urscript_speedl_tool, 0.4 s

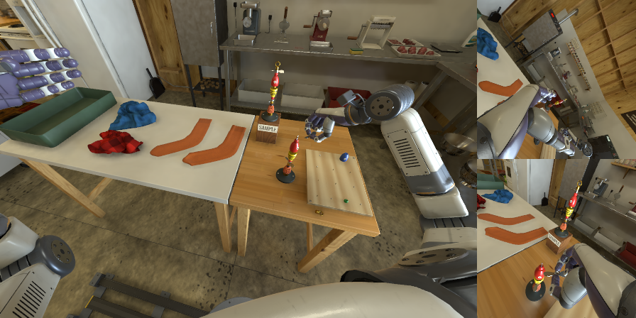R 236 374 453, -36 93 -6, -21 -2 98, 1, tips 18 34 106, 19 57 108, 6 44 67, -10 42 60, -22 40 54. L -293 87 283, 97 -7 23, 22 -20 -96, 96, tips 15 12 123, 21 -106 124, 4 -106 125, -13 -107 122, -28 -104 102. Camera 1386, 0 73 69, 100 0 0

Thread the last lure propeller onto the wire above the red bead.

speedl(in_tool([0.077, 0.025, 0.023, 0.05, 0.01, -0.23]), a=5) # right
rq_move(254) # right
set_thumb([0.000, 0.000, 0.000]) # right
set_index([0.000, 0.000, 0.000]) # right
set_middle([0.000, 0.000, 0.000]) # right
set_ring([0.000, 0.000, 0.000]) # right
set_little([0.000, 0.000, 0.000]) # right
speedl(in_tool([0.000, 0.000, 0.000, 0.00, 0.00, 0.00]), a=5) # left
rq_move(0) # left
set_thumb([0.000, 0.000, 0.000]) # left
set_index([0.000, 0.000, 0.000]) # left
set_middle([0.000, 0.000, 0.000]) # left
set_ring([0.000, 0.000, 0.000]) # left
set_little([0.000, 0.000, 0.000]) # left
